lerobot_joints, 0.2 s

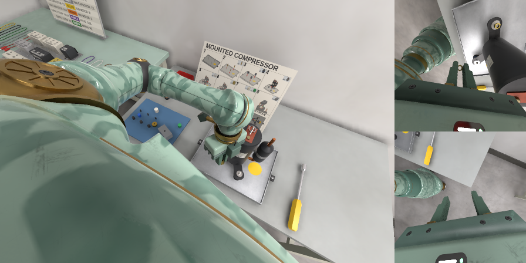R joints 45 106 -54 108 134 -74 150, 340 -499 314, 20 25 -95, 77 -64 -1, 52. L joints 53 41 -74 131 104 -114 18, 277 117 192, -13 -13 -98, 96 -25 -9, 12. Torso joints 404. Base. Head 44 59. Camera 93 47 665, 37 36 -86, 69 -72 0
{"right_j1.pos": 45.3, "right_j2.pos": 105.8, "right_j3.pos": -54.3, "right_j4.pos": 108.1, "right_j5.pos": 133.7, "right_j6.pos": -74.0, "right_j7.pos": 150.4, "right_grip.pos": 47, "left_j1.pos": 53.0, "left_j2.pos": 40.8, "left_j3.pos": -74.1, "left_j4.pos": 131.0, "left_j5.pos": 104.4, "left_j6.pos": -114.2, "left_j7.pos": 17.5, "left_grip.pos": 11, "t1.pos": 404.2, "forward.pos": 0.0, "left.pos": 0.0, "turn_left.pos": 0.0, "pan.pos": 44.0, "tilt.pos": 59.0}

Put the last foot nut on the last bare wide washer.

{"right_j1.pos": 45.3, "right_j2.pos": 105.8, "right_j3.pos": -54.4, "right_j4.pos": 108.2, "right_j5.pos": 133.8, "right_j6.pos": -73.9, "right_j7.pos": 150.3, "right_grip.pos": 47, "left_j1.pos": 61.0, "left_j2.pos": 29.6, "left_j3.pos": -82.3, "left_j4.pos": 125.9, "left_j5.pos": 108.5, "left_j6.pos": -122.1, "left_j7.pos": 25.4, "left_grip.pos": 0, "t1.pos": 404.2, "forward.pos": 0.2, "left.pos": 0.0, "turn_left.pos": 0.0, "pan.pos": 43.9, "tilt.pos": 59.0}
